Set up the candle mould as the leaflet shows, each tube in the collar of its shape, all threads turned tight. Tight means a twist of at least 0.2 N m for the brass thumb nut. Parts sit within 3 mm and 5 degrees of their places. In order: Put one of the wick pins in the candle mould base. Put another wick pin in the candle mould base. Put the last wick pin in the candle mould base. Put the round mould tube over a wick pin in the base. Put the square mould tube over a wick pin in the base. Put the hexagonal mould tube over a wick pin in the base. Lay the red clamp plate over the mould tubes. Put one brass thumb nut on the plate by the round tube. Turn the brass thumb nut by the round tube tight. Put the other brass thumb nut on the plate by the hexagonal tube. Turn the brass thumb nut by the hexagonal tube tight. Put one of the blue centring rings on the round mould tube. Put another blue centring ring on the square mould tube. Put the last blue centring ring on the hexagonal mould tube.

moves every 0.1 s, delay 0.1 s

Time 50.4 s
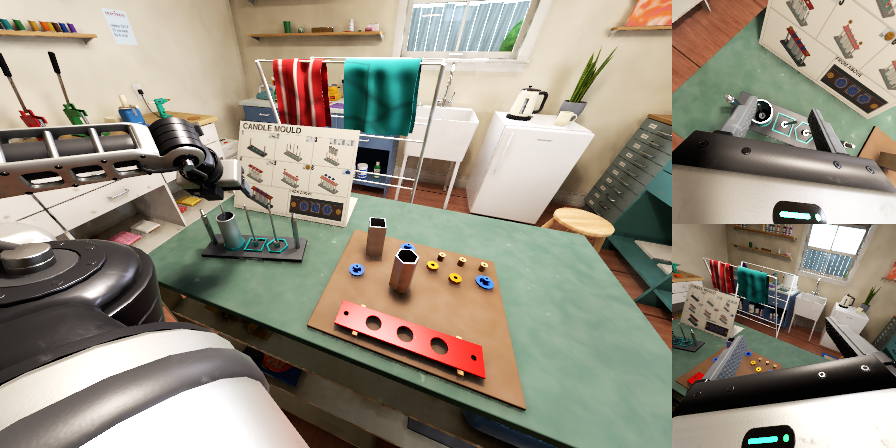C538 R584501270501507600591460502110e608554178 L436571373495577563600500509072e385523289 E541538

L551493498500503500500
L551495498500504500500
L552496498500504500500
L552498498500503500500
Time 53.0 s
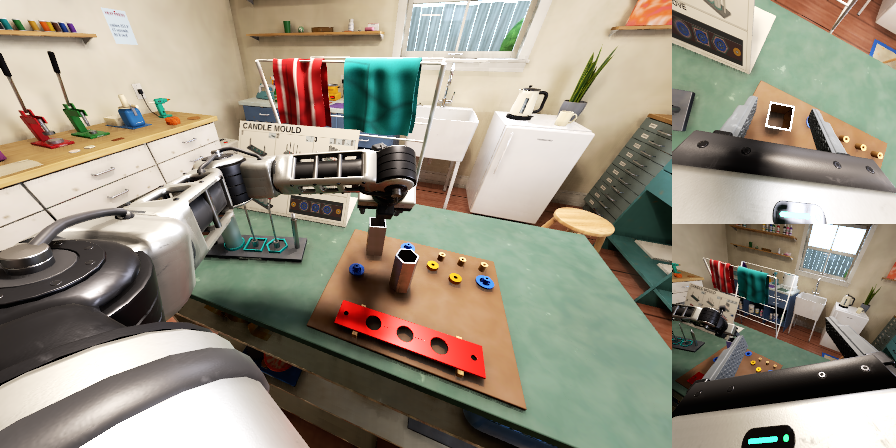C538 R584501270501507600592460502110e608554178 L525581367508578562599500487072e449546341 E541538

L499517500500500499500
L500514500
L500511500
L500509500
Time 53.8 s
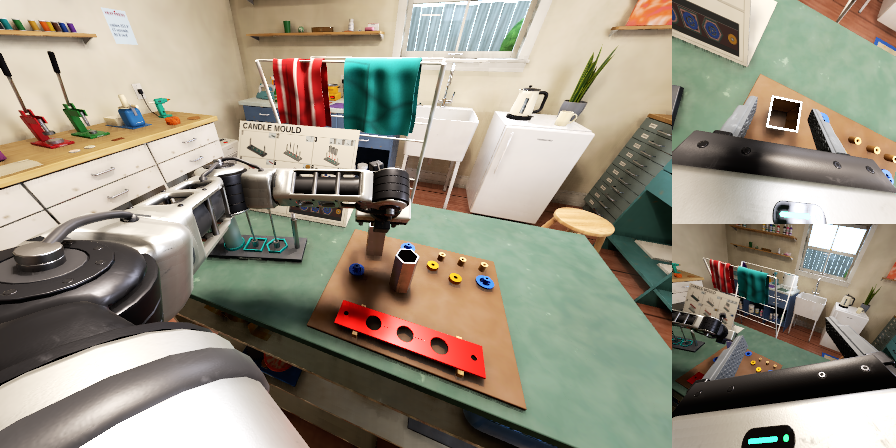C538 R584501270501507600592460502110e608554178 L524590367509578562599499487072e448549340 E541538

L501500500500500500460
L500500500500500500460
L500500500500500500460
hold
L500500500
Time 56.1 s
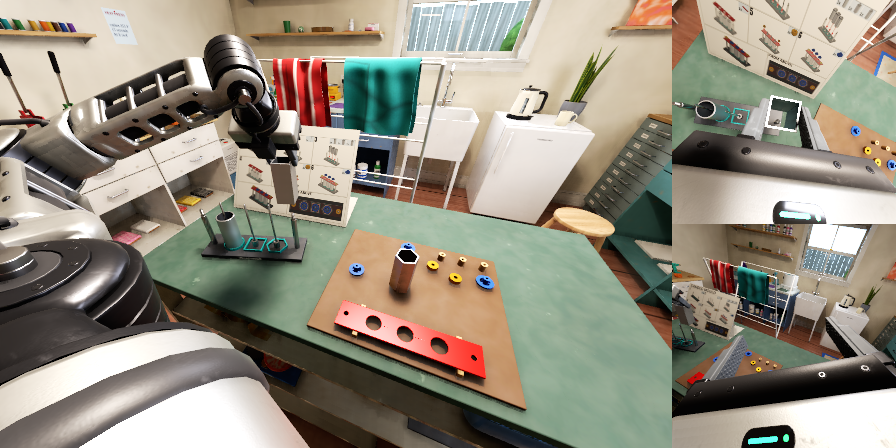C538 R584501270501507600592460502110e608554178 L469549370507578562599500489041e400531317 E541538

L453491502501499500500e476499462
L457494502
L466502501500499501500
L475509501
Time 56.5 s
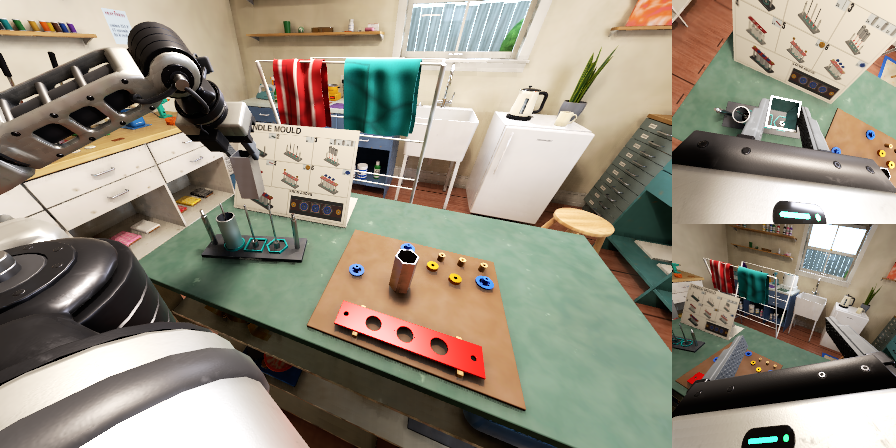C538 R584501270501507600591460502110e608554178 L446546372506578563600500490041e388530300 E541538

L486512501
L494512500
L499508500
hold
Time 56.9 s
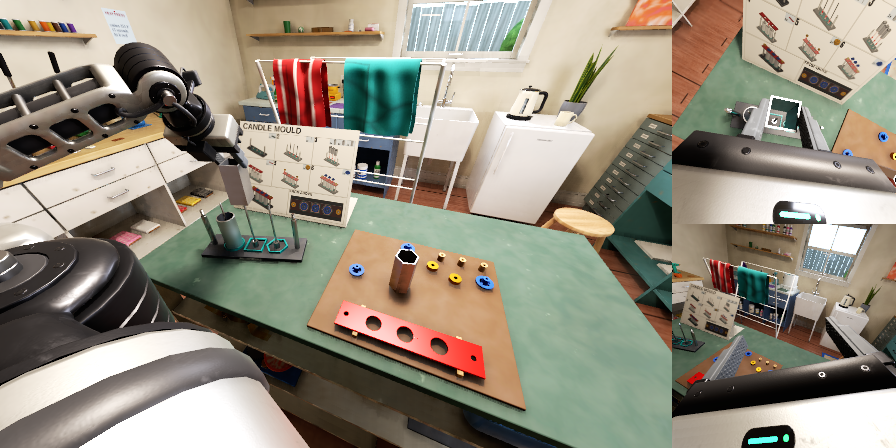C538 R584501270501507600591460502110e607554178 L441551372505578562600501491041e385529293 E541538

hold
hold
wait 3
L500509499
L499520499
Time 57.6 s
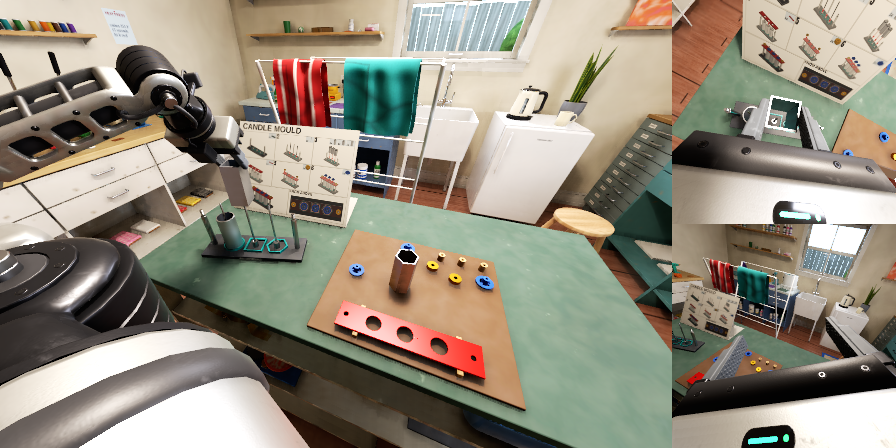C538 R584501270501507600592460502110e607554178 L441552372505578563600501491041e385529293 E541538

L499529500
L500535500
L500538499e498503495
L501538499
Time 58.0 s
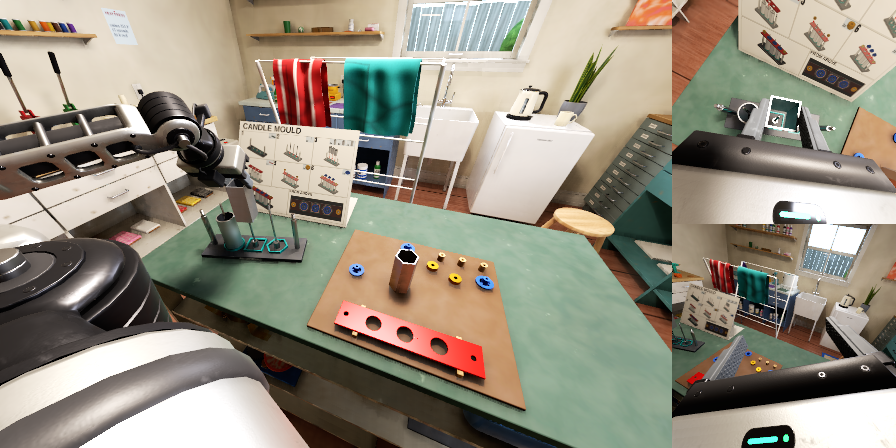C538 R584501270501507600592460502110e607554178 L441566372505578563600501491041e384528290 E541538

L501536500
L500535499
L500526499
L500517500
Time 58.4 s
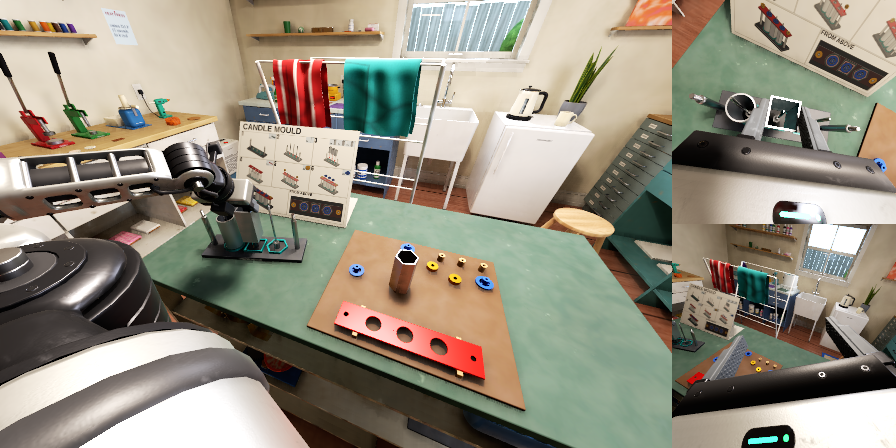C538 R584502270501507600592460502110e607555178 L441582372505578562600501491041e384529290 E541538

L500512500
L500509499
L500507499
L500506500
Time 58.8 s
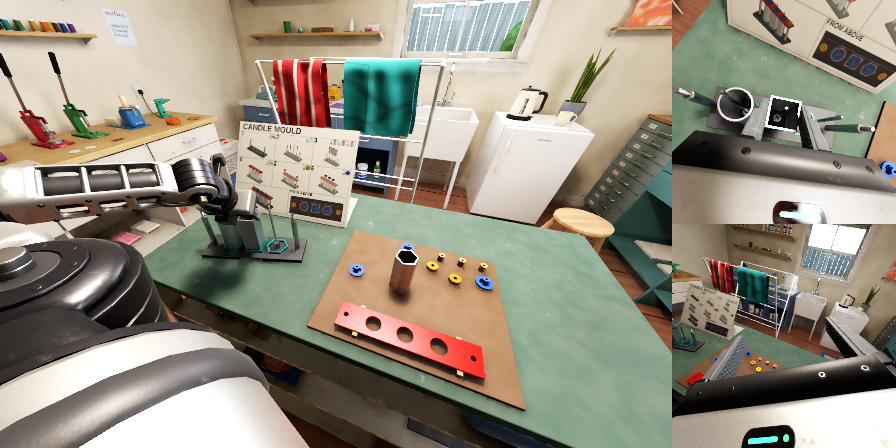C538 R584501270501507600592460502110e607555178 L441587372505578563600501491041e385529291 E541538

L500504500
hold
hold
hold
L500500499499501499510
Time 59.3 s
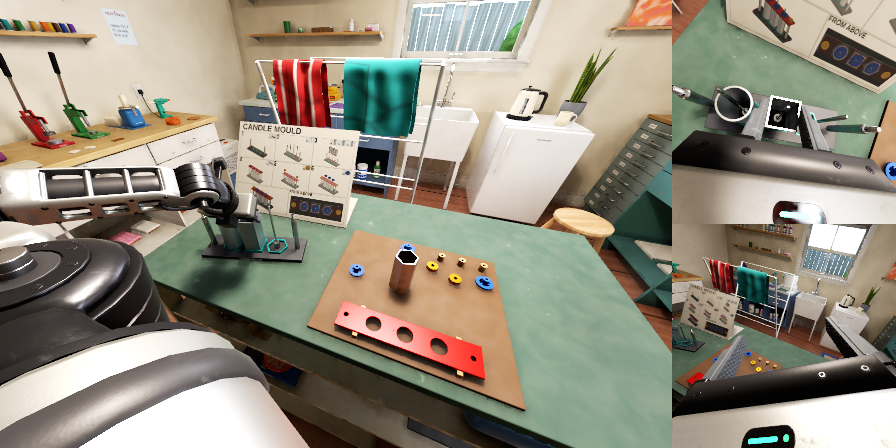C538 R584501270501507600592460502110e607555178 L441589372505578563600501491041e385529292 E541538

L500500499499500499507
L500500499500500500500
hold
hold
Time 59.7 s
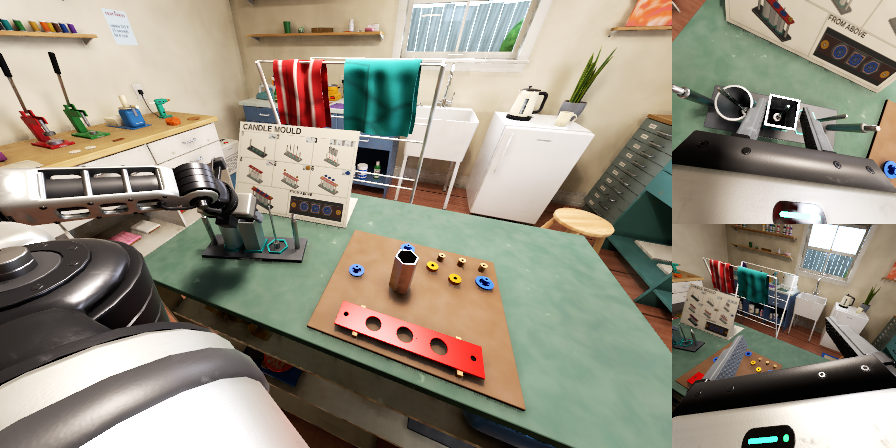C538 R584501270501507600592460502110e607555178 L441589372506578562600500490048e385529291 E541538

hold
L500488500
L501475500
L508464498e499503498
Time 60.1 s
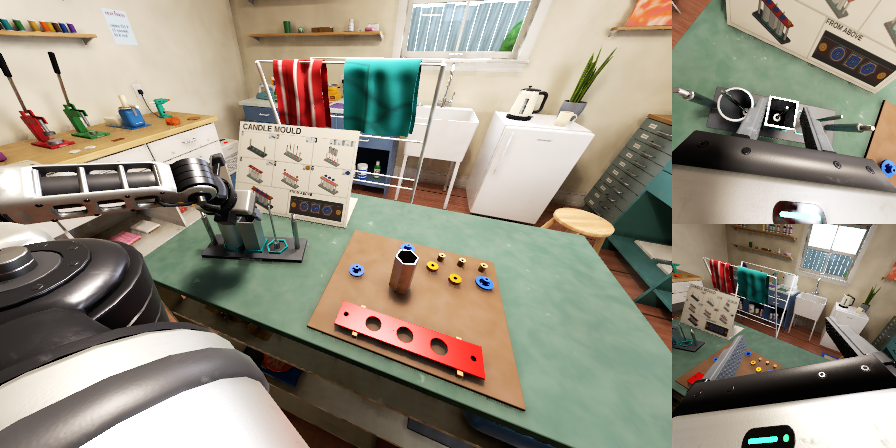C538 R584502270501507600592460502110e607555178 L441585372506578562600500490048e385529291 E541538

L516461495500500500526
L530470490499503500500
L542482487499506500500
L547494485500508500500
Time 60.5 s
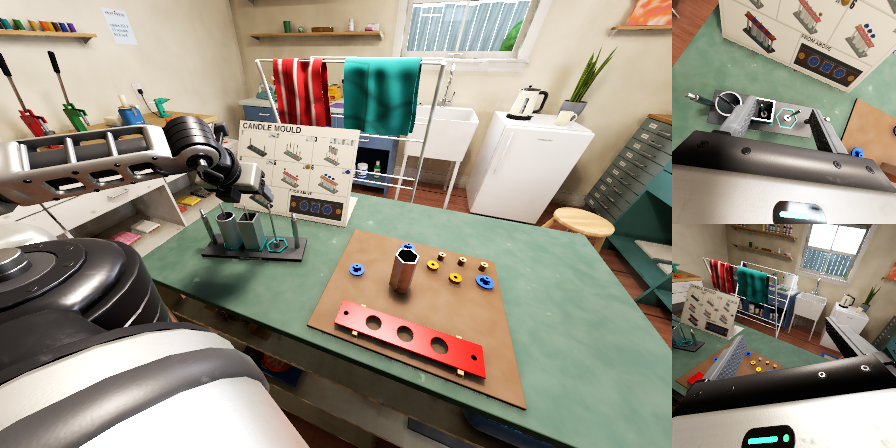C538 R584501270501507600592460502110e608554178 L448571369507578562599500488074e385529293 E541538

L549502483500508500500
L549505483500508500500
L549506484500508500500
L549506484500508500500
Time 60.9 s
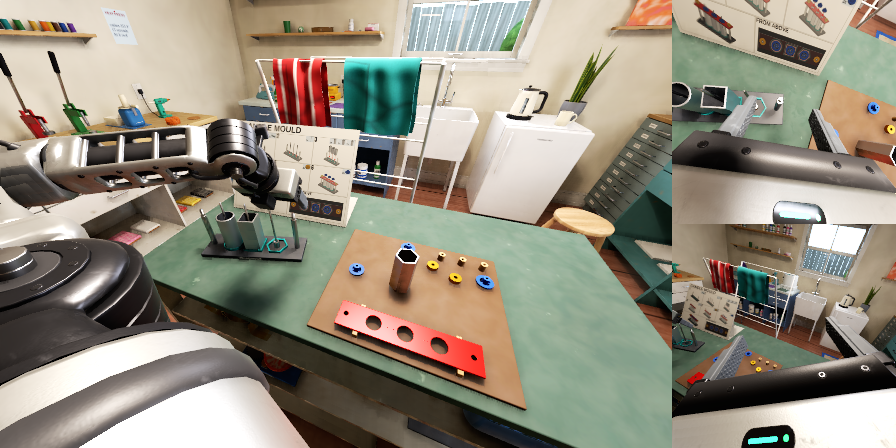C538 R584501270501507600592460502110e608554178 L472571361515578560597500475074e392530308 E541538

L549505483499508500500
L549505483499508500500
L549505483500508500500e542507536
L549505483500508500500e545506532
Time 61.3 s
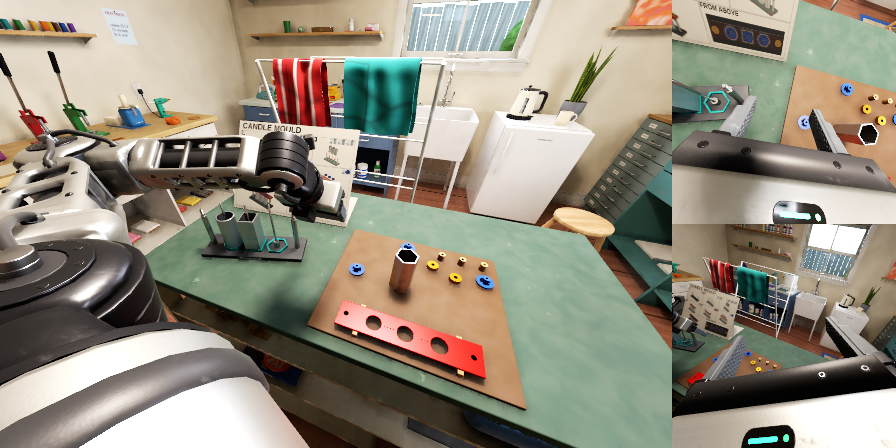C538 R584501270501507600592460502110e608554178 L494573352522579557593500463074e407534325 E541538

L549505483500508500500e548507528
L549506482499508500500e548507524
L548505483499508499500e549506518
L546504484500507499500e547504514
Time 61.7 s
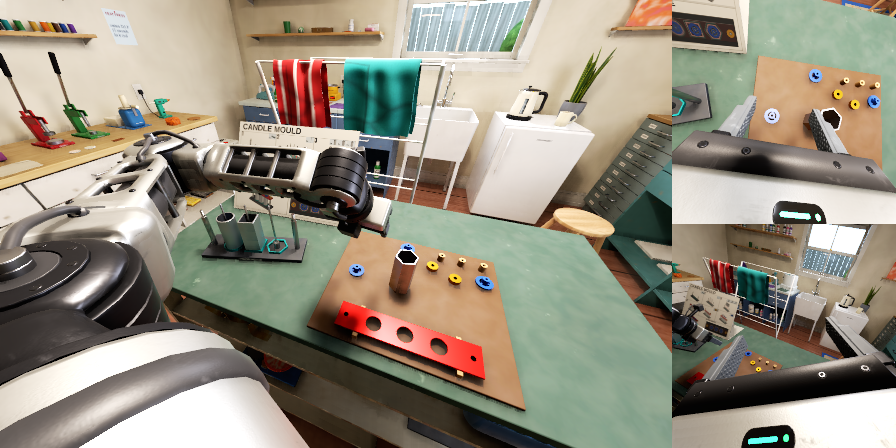C538 R584501270501507600591460502110e607554178 L516576344529579554588500452074e429537337 E541538

L543504485500507500500e544505510
L536504487500506500500e536505506
L528506490500505500500
L517508494500504499500
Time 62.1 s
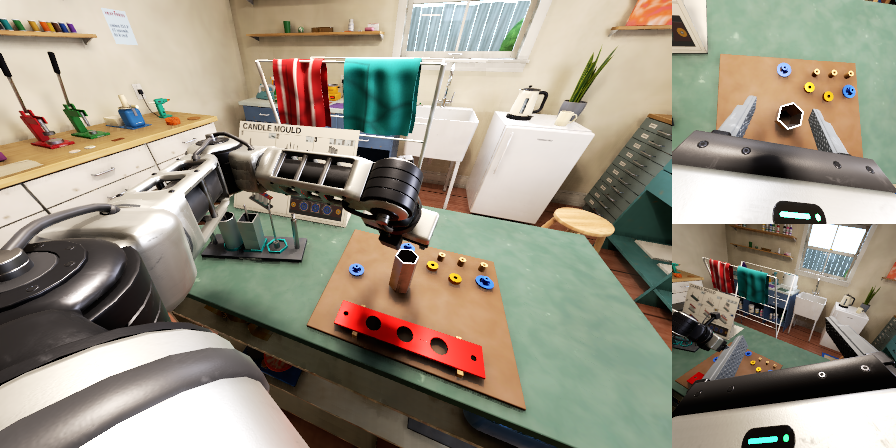C538 R584501270501507600592460502110e607554178 L533578338534579551583500444074e448539342 E541538

L508509497
L502506499499501500500
L500503499
hold
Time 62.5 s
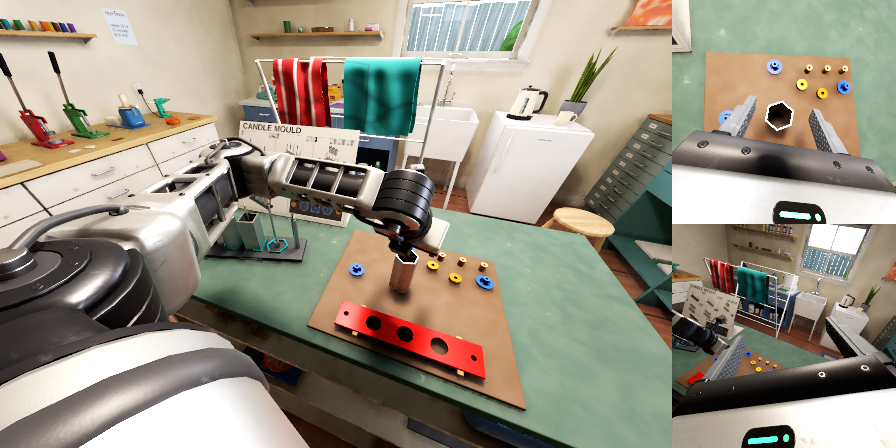C538 R584501270501507600591460502110e607554178 L537580337535579550581500442074e453541342 E541538

hold
hold
L500508501
L499516501501501500500
L499518501
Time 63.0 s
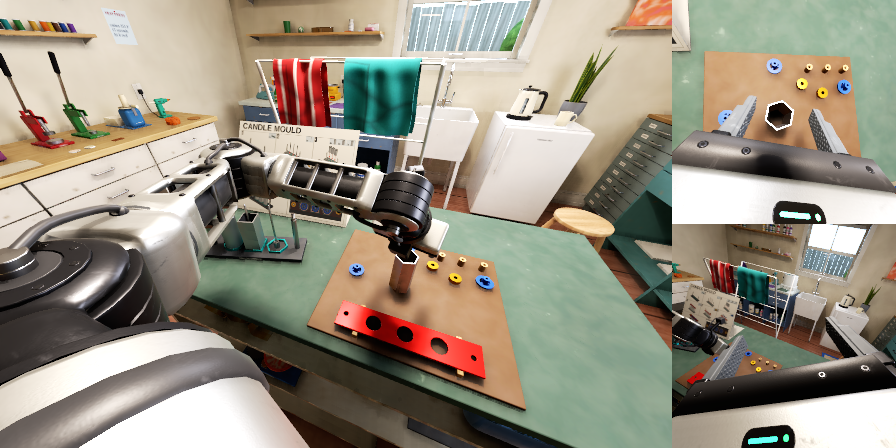C538 R584501270501507600592460502110e607554178 L536582337535579549581500442074e452542342 E541538

L499516500
L500512500
L500509500
hold
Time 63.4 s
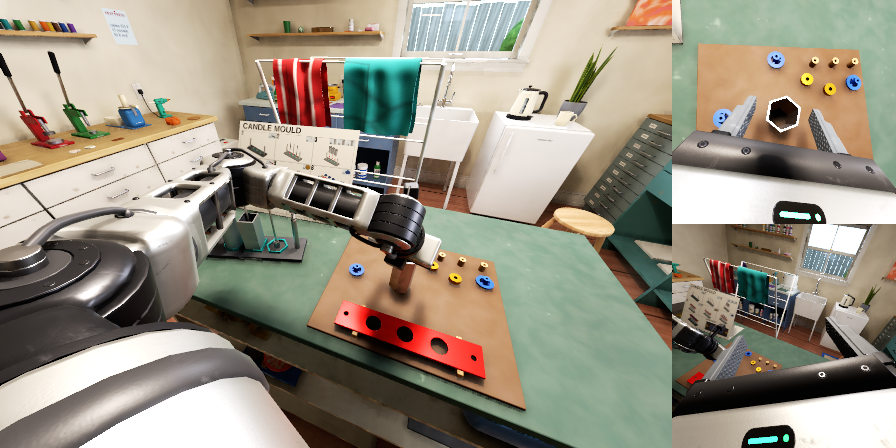C538 R584501270501507600592460502110e607554178 L536589337536579550581500441074e451545341 E541538

hold
L500500500
hold
L500500500500500500460
L500500500500500500460
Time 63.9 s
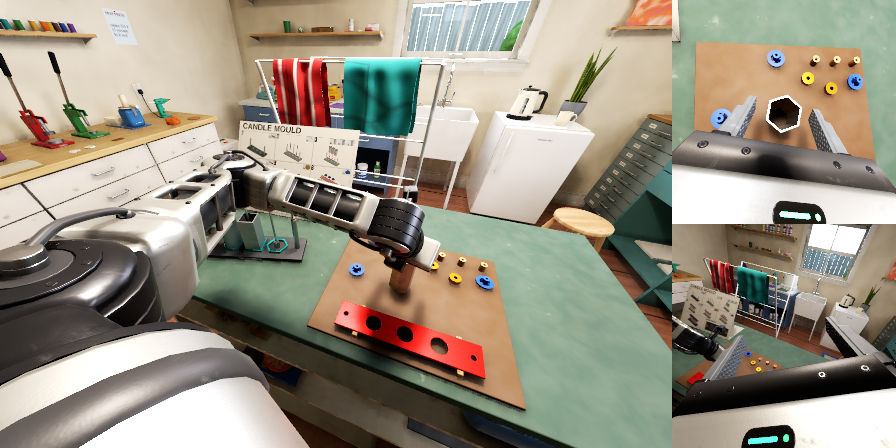C538 R584501270501507600592460502110e607554178 L536590337536579550581500441074e451546341 E541538

L500500500500500500460
L500500500500500500460
L500500500500500500490
L500500500500500500490
L500500500500500500490
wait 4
L500489500
L498476500
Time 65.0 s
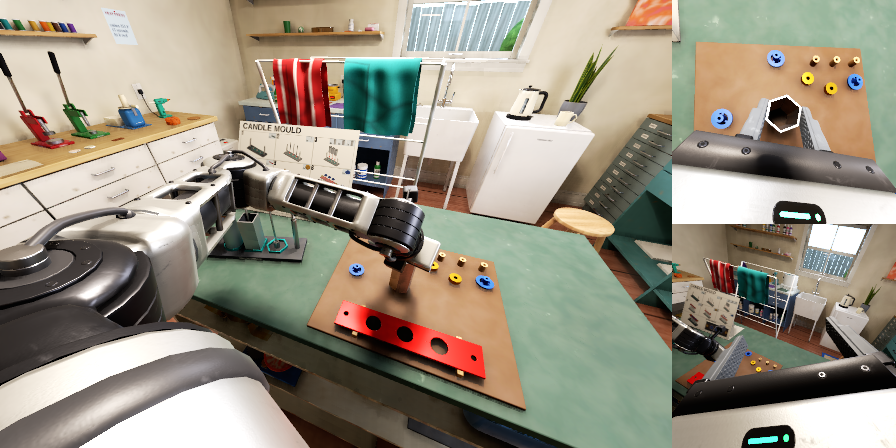C538 R584501270501507600592460502110e607554178 L536590337536579550581500441043e451546341 E541538

L491465503
L481461508e478479500
L470466513e465479496
L461475516
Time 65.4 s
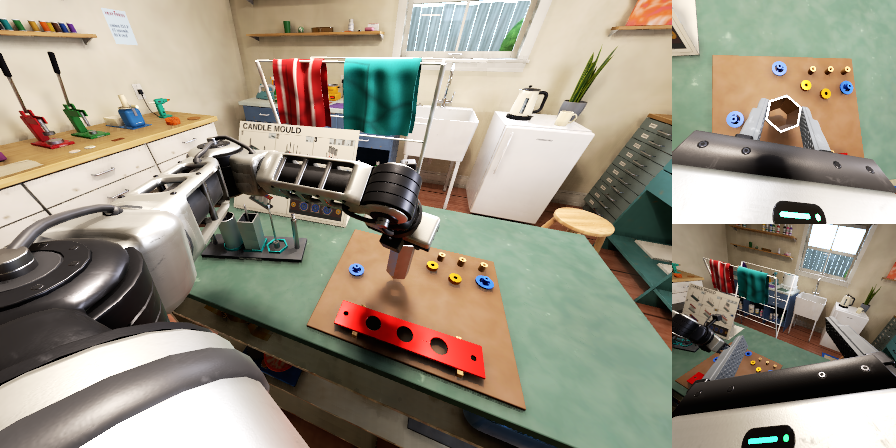C538 R584501270501507600592460502110e607554178 L532577338536579550581500441043e446539341 E541538

L457481517
L456484518500499500500
L456486518
L455486518
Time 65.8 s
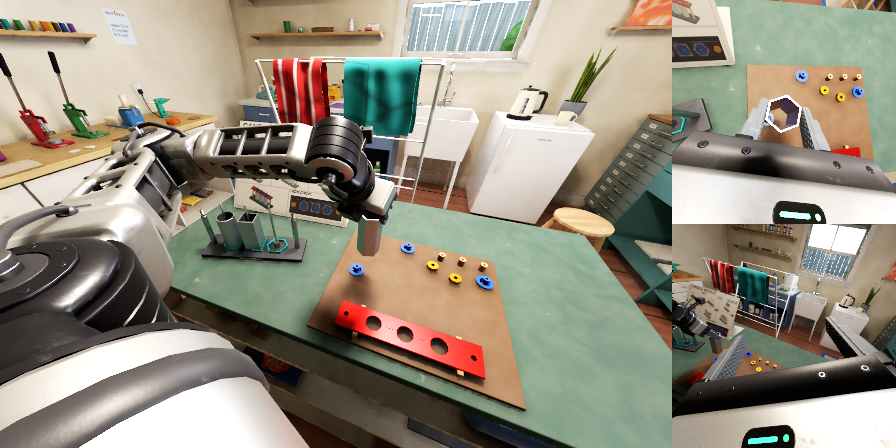C538 R584501270501507600592460502110e607554178 L514567346536579550581500441043e424534335 E541538

L455485518
L455485518
L455485518
L456485518
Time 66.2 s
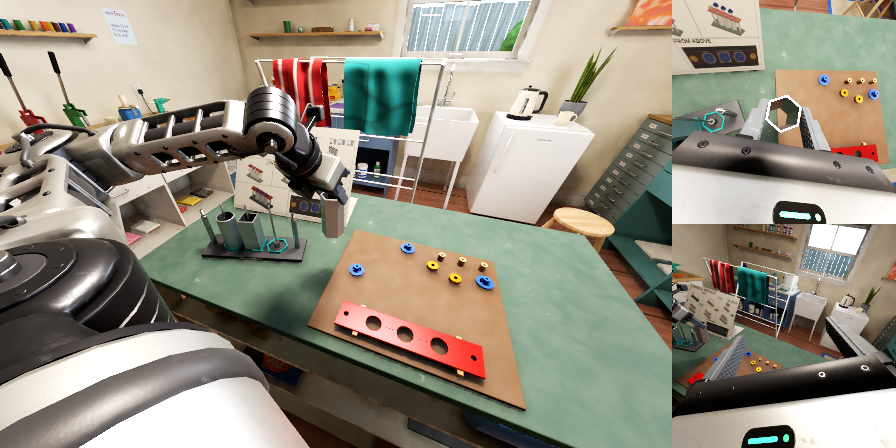C538 R584501270501507600592460502110e607554178 L494561355536579550581500442043e403532321 E541538

L456485518
L456485518e480503471
L457486517500499500500e485505474
L461488516e488504479
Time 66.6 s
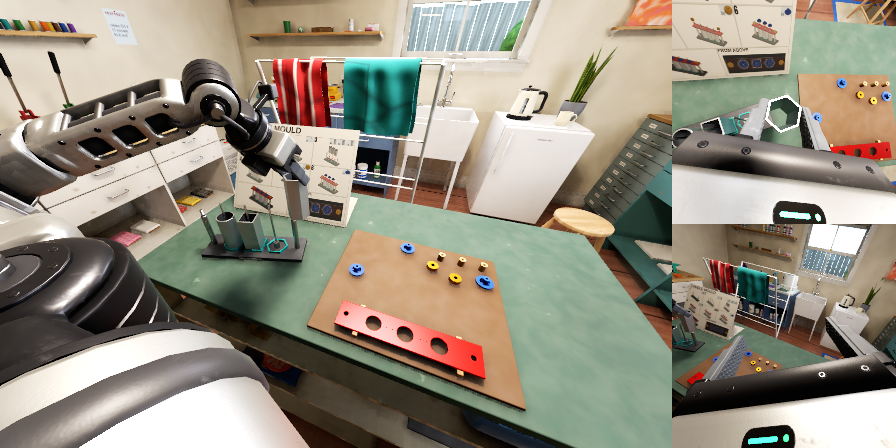C538 R584501270501507600592460502110e607554178 L474554363536579550581500442043e392532306 E541538

L467490513
L473493511
L483500507
L492506503
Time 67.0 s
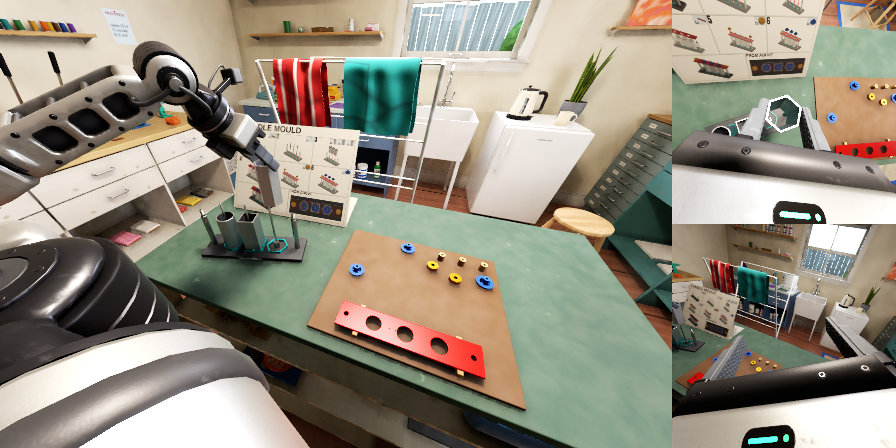C538 R584501270501507600592460502110e607554178 L459550369536579550582499442043e388533299 E541538

L497506501
hold
hold
hold
